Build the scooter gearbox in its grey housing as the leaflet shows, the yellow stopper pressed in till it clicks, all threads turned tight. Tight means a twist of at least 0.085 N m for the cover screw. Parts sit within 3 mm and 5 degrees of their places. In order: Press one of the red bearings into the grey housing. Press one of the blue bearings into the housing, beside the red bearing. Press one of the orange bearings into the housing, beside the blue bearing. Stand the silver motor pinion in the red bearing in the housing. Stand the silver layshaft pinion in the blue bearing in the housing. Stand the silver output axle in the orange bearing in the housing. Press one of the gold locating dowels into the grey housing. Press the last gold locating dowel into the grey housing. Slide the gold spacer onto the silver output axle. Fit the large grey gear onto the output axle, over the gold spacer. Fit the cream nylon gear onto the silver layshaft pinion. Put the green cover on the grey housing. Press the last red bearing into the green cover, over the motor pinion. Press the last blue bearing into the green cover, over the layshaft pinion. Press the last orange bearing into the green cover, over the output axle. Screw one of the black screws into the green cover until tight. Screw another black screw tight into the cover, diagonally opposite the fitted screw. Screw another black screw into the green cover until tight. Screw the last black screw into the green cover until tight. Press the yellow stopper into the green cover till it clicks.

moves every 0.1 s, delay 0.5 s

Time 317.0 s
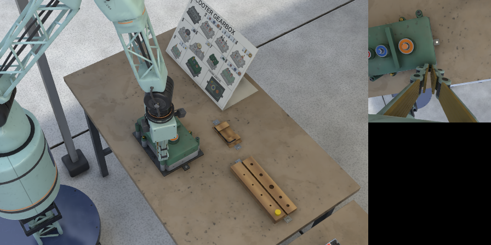C553 R479858487499600501521501402007e444661488

hold
R499503501
R500501501
R500500500500498500500
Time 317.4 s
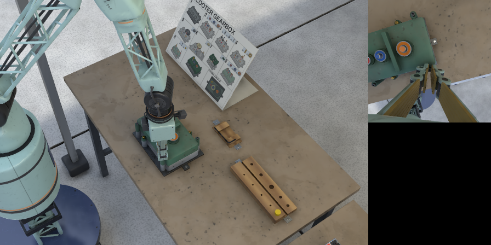C553 R479858487499600501517501401007e444661488

R500500500500484500500
R499500500500469500500
R499499500500460500500
R500499500500458500500
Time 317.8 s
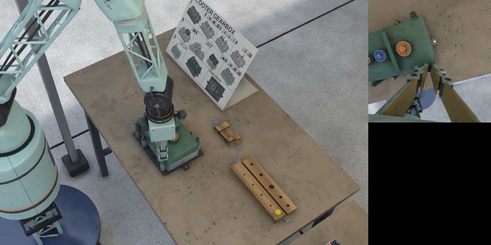C553 R479858487500600501517501401016e444661488

R500500500500457500500
R500501500500457500500
R500500500500457500500
R500500500500457500500
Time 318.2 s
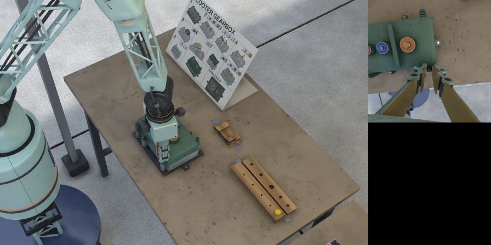C553 R479858487499600501539501408018e444661488

R500500500500457500500
R500500500500457500500
R500500500500457500500
R500500500500458500500
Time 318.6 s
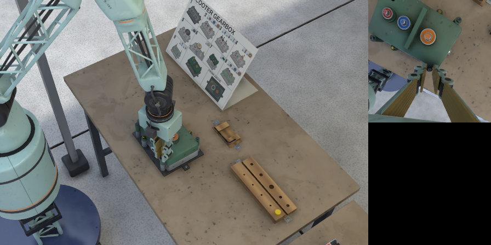C553 R479858487499600500586501449018e444661489

R500500500500459500500
R500500500500459500500
R500500500500459500500
R500500500500459500500
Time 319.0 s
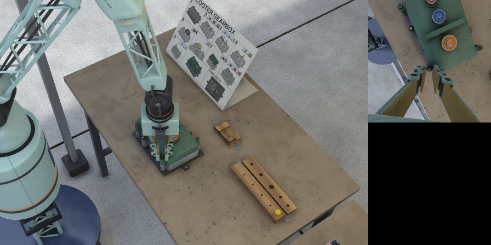C553 R479858487499600500599501511018e444661489

R500500500500459500500
R500500500500459500500
R500501500500459500500
R500500500500460500500
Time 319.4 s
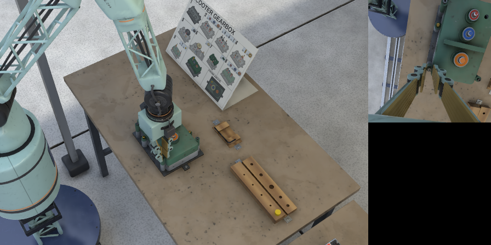C553 R479858487500600499579500561018e444661489

R500500500500460500500
R500500500500460500500
R500500500500460500500
R500500500500461500500
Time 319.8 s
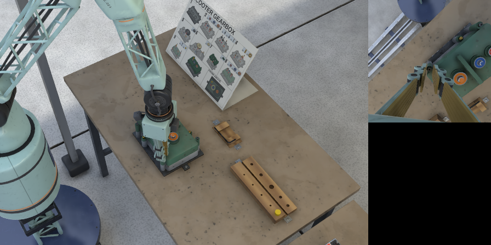C553 R479858487500600499522500598018e444661489

R500500500500461500500
R500500500500460500500
R500500500500460500500
R500500500500460500500
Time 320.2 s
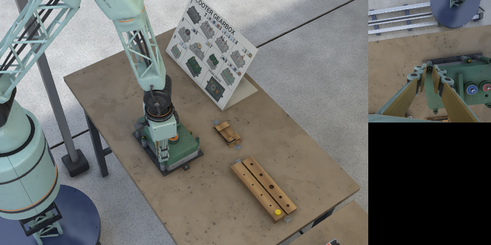C553 R479858487500600500469501595018e444661489

R500500500500460500500
R500500500500460500500
R500500500500460500500
R500500500500461500500
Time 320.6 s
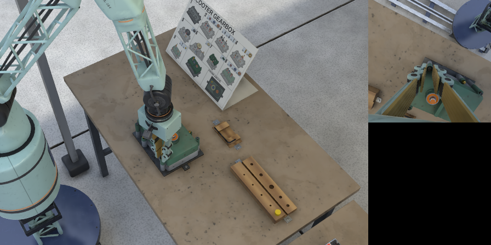C553 R479858487501600500421501562018e444661489

R500500500500460500500
R500500500500461500500
R500500500500474500500
R500500500500490500500
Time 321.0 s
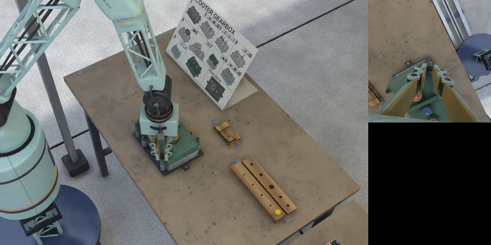C553 R479858487501600500400501499018e444661489

hold
R500500500500500500482
hold
hold
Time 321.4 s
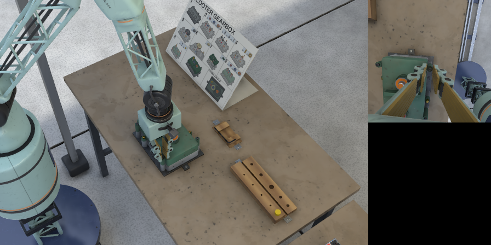C553 R479858487500600500414500449018e444661489

hold
hold
hold
R501500500500501500500
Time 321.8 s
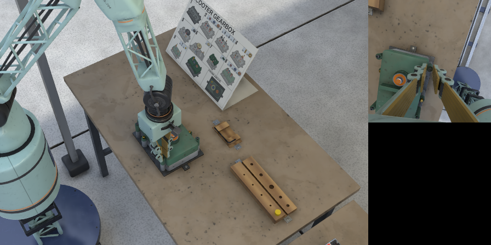C553 R479858487500600500423500436018e444661489

R501500500500514500500
R501500500500529499500
R501500500500538499500
R501500500500540500500
R501501500500541500500
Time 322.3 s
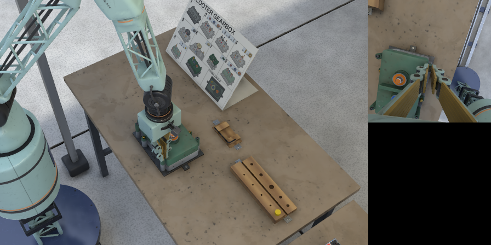C553 R479858487500600500423500436007e444661489

R501501500500541499500
R500501500500540499500
R500501500501540500500
R500501500501541500500
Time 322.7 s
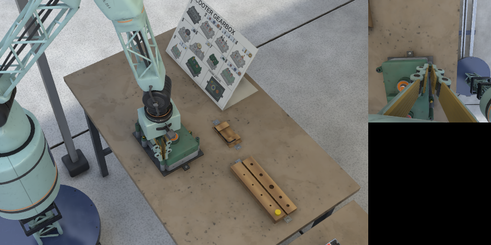C553 R479858487501600500406501466007e444661489

R500501500500541500500
R500501500499540500500
R500501500500540500500
R500501500501540500500
